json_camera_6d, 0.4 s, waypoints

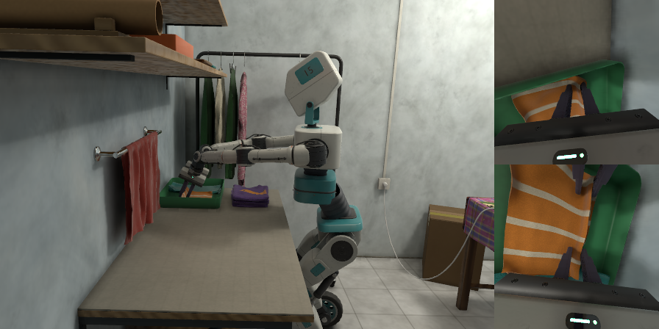R -336 155 2148, -42 90 10, -91 -42 -9, 22. L -337 184 2008, -42 85 30, -90 -42 -8, 22. Base. Camera 1349, 3 -98 -20
{"right": {"position": [-0.336, 0.155, 2.148], "rotation": [0.038, 0.125, -0.991, -0.905, -0.416, -0.087], "gripper": 0.022}, "left": {"position": [-0.337, 0.184, 2.008], "rotation": [-0.058, 0.309, -0.949, -0.905, -0.418, -0.081], "gripper": 0.022}, "base": [0.000, 0.000, 0.000]}

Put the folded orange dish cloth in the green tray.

{"right": {"position": [-0.342, 0.155, 2.149], "rotation": [0.040, 0.122, -0.992, -0.893, -0.440, -0.090], "gripper": 0.022}, "left": {"position": [-0.342, 0.184, 2.008], "rotation": [-0.062, 0.304, -0.951, -0.893, -0.443, -0.083], "gripper": 0.022}, "base": [0.000, 0.000, 0.000]}
